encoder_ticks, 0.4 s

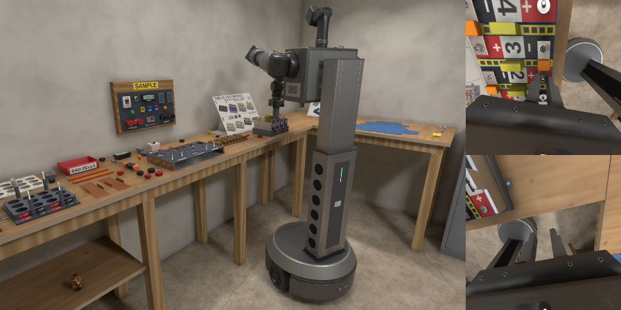R joints 106 38 -118 109 -69 7 -44, 501 -290 1033, 0 0 -100, 38 -92 0, 27. L joints 102 -10 -121 90 -57 11 -70, 469 -32 979, 0 0 -100, -99 -17 0, 14. Torso joints 837. Base. Camera -1140 1154 1321, 84 -44 -30, -47 -89 0
3257,2485,705,3285,1260,2122,1546,27,3205,1939,671,3077,1398,2177,1248,14,837,0,0,2048

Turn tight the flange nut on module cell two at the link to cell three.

3257,2486,705,3285,1260,2122,1546,27,3142,1971,782,3054,1272,2126,1867,14,837,0,0,2048
